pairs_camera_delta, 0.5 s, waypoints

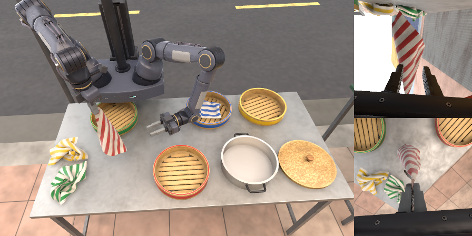R -310 -29 888, 6 67 74, 75 46 -47, 2. L -125 61 1134, -89 36 -29, 46 67 -59, 34. Base. Camera 1796, -2 -65 -76

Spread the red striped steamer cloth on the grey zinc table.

R: position x=+3 y=+0 z=-1 rotation rx=-6.3 ry=-14.7 rz=-8.7 grip=-1 | L: position x=+0 y=+0 z=+0 | base forward=+0 left=+0 turn_left=+0.0
